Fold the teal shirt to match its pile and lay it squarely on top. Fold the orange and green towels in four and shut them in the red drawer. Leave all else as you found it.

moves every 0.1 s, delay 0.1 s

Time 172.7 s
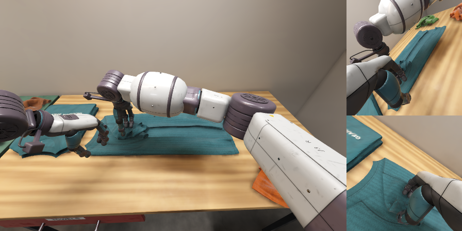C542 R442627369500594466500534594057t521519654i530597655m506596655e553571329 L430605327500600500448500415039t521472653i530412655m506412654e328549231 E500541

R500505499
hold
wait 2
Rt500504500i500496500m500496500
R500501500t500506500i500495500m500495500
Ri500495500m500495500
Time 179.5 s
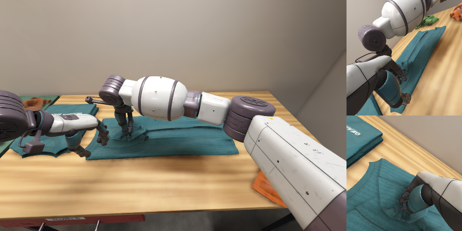C542 R442630368500594466500534594000t521551654i530563655m507561653e554572328 L430605327500600500448500415039t521472653i530412655m506412654e328549231 E500541

R499487502503500500500
R499487502503500500500
R499487502503500500500
R499487502503500500500e500489503
R499489502503500500500
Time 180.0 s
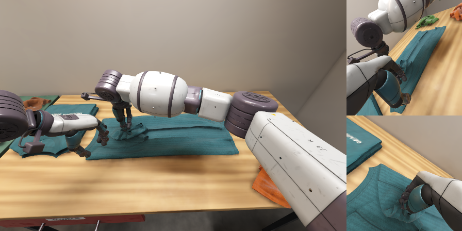C542 R441624369500596472500528596000t521551654i530563655m507561653e554569329 L430605327500600500448500415039t521472653i530412655m506412654e328549231 E500541

R499492501
R500497500
hold
hold
hold
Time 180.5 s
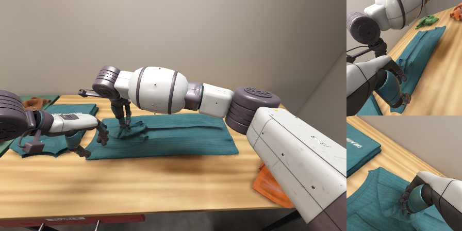C542 R441620370500597475500525597000t521551654i530563655m507561653e554566330 L430605327500600500448500415039t521472653i530412655m506412654e328549231 E500541

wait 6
R500495502501499500500
R500489503502497500500
R500482506503495500500
R500479508503493500500
R500477510503493500500
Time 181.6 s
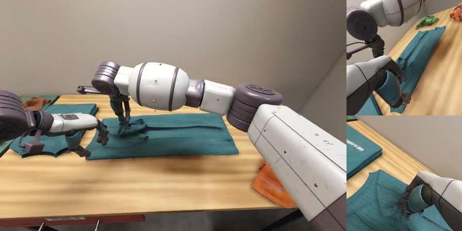C542 R441615372501597478494522597000t521551654i530563655m507561653e555564330 L430605327500600500448500415039t521472653i530412655m506412654e328549231 E500541

R500479511503493500500
R500480512503492501500e504486502
R500481512503492501500
R501483512504493501500
R501485513503493501500
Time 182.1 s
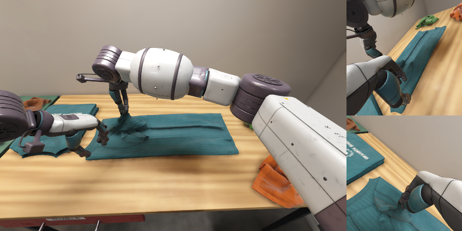C542 R441604378504599483480517597000t519553653i530562655m507560652e556557331 L430605327500600500448500415039t521472653i530412655m506412654e328549231 E500541

R500485515502492500500
R500486516502492500500
R500487516501492501500
R501488518501492501500
R500488519501492501500
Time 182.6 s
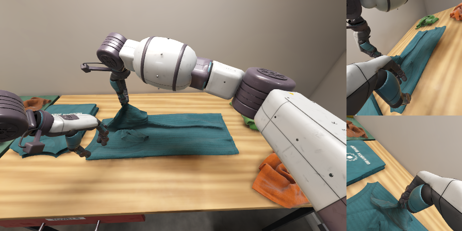C542 R442597387505599487466514593000t518553653i530562655m507561653e557553332 L430605327500600500448500415039t521472653i530412655m506412654e328549231 E500541

R500488520502492501500e499491501
R500489521502491501500
R501490522501491501500
R501492523501492501500
R501493523501493501500 L500500500
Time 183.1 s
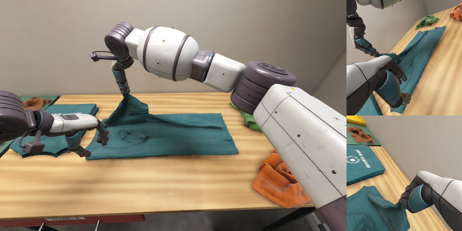C542 R442591398506599490452512587000t518553653i530561654m507561653e555550332 L430605327500600500448500415039t521472653i530412655m506412654e328549231 E500541

R500495518501494501500
R500496513501495500500
R500498507501497500500
R500499503
hold
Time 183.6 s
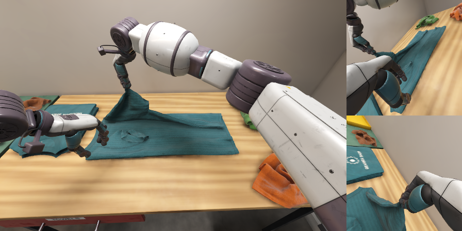C542 R442589406506599492444510582000t518554653i530561654m507561653e552549332 L431605327500600500448500415039t521472653i530412655m506412654e328549231 E500541

hold
hold
hold
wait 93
R500500495501500500500 L499500499500501500500
R500501489501500501500 L497500498
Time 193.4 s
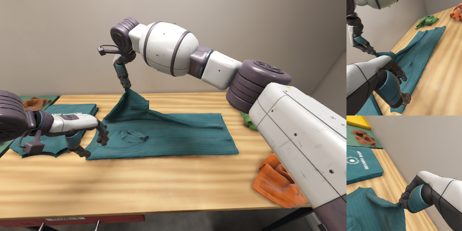C542 R442589406506600492444510582000t518554653i530561654m507562653e552549332 L430605327500600500448500415039t521472653i530412655m506412654e328549231 E500541

R501502482502500502500e516502500 L495499497
R501502478503500502500 L494498496500501500500
R501503477503499502500 L493498496
R501504477502499502500 L492499496500501500500
R501506478502500502500 L493500496500502500500
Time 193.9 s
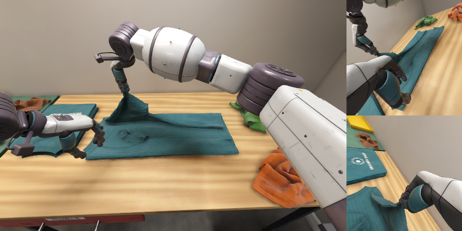C542 R442590395503600497444504582000t518554653i530561654m507562653e560551332 L427604325500600500446500416039t521472653i530412655m506412654e327546227 E500541

R500506478502500502500 L493500496
R500507479502500502500 L493499496
R501507479503500502500e513505498 L493499496500501500500
R500508479503500502500 L493499496
R501507480502500502500 L493499496499501500500
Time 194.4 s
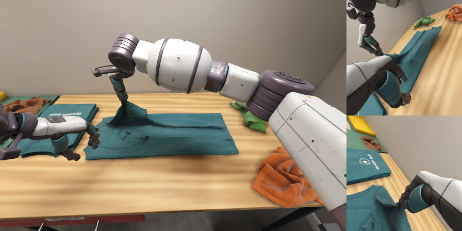C542 R442593384499600503444497583000t518554653i530561654m507561653e568555331 L423604323500600500444500417039t521472653i530412655m506412654e327542221 E500541

R500508480502499502500 L494499496499502500500
R500509481503499503500 L493499496
R501511481504500503500 L492499495500501500500
R501512480504500503500 L493498495500501500500
R500512480504500502500e509510496 L493498495500501500500
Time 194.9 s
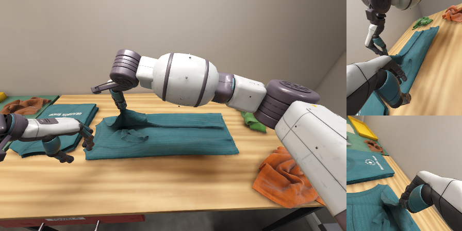C542 R442598374494599509444489582000t518553653i531561654m507562653e574561329 L420603320500600500442500418039t521472653i530412655m506412654e327538216 E500541

R500515481503500502500e508510496 L493499495500501500500
R500515482503500503500e509514495 L492499496500502500500
R500517483504500503500e508516495 L493499496
R500517484504500503500 L494499496500501500500
R501516484504500503500 L495499496500501500500
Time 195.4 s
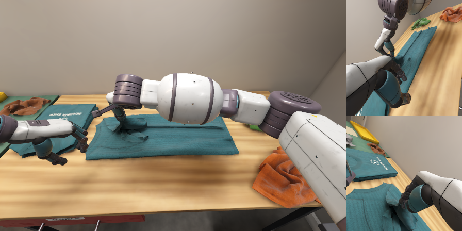C542 R442606364489598516445480581000t517553653i531561654m507562653e578568327 L416603318500600500440500420039t521472653i530412655m506412654e327533211 E500541

R501517484504500502500 L496499497500501500500
R500517485504500502500 L497500497
R499518486503500502500 L497501497
R500518487503500502500e504515494 L497500498
R500519487503500502500e504514494 L498500499
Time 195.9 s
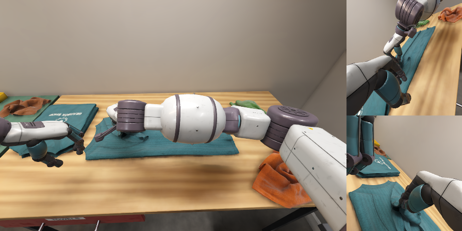C542 R442615356485596523446473580000t518554653i531561654m507562653e581578323 L414603316500600500439500420039t521472653i530412655m506412654e327530208 E500541

R500519488502500502500 L498500499
R500520489502500502500 L499500498
R501520490503500502500 L499500498
R501517491
R500512494502500501500
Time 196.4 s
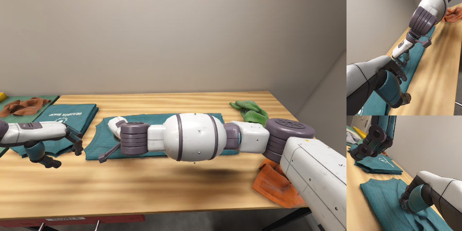C542 R442625350481594527447467578000t518554653i531561654m507562653e583587319 L413603316500600500440500420039t521472653i530412655m506412654e327529207 E500541

hold
R500503499
hold
hold
hold
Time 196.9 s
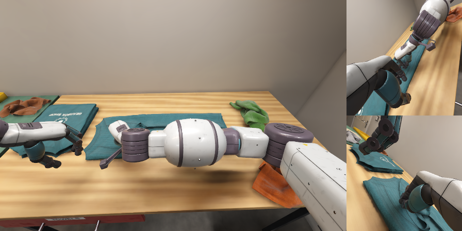C542 R442627349481594529447466578000t518554653i531561654m507562653e583590318 L413603316500600500440500420039t521472653i530412655m506412654e327529207 E500541

hold
R500503500495500497500e497491505
R500506499491499495500
R499504500493499496500
hold
R500500500
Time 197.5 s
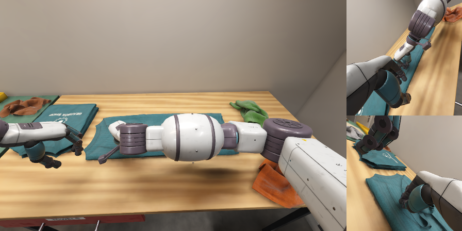C542 R442629349486597520445475580000t518554653i531561654m507562653e582587319 L413603316500600500440500420039t521472653i530412655m506412654e327529207 E500541

hold
hold
R501500499499501499500t508534483i498478489m500492495
R501500499498501498500t506516493i499493496m499502499
R501500499497500498500t504488500i500516501m499518502
R501500499497500498500t504477501i501523501m499524503
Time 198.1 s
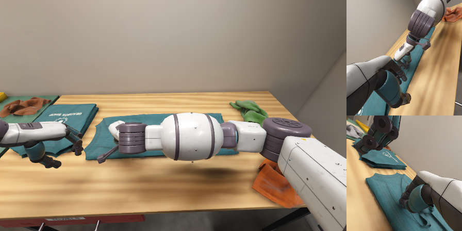C542 R443629348487597519445477580000t517554652i530561654m506563652e581586320 L413603316500600500440500420039t521472653i530412655m506412654e327529207 E500541

R501500499497500497500t502476502i500522501m500519502
R501500498497500497500t500483501i499514500m501510500
R501500498496500498500
R501500498496500498500
R501499499497500498500t500499500
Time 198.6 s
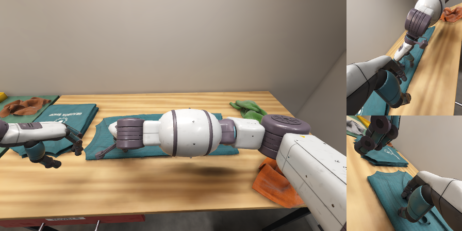C542 R443630347491599513444484582035t521531653i530586655m506586654e580584321 L413603316500600500440500420039t521472653i530412655m506412654e327529207 E500541

R501500499497500498500
R501500499497500497500
R501500498497500497500
R501500499497500498500e497493503
R501501499497501498500
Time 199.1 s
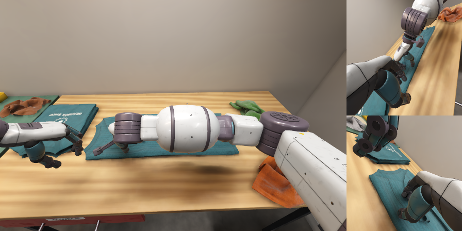C542 R444630346496600507444491582037t521530653i530586655m506586654e578582322 L413603316500600500440500420039t521472653i530412655m506412654e327529207 E500541

R501500499
hold
hold
hold
R503499493498499499500t500497500i500503500m500503500
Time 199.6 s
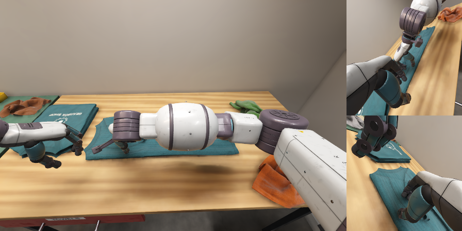C542 R445630346498600505444495583037t521530653i530586655m506586654e577581323 L413603316500600500440500420039t521472653i530412655m506412654e327529207 E500541

R507497486497499499500t500494500i500506500m500506500
R513491486497498498500
R517486490497496498500
R519477496498494499500e521481501
R520471499499493500500e524478500
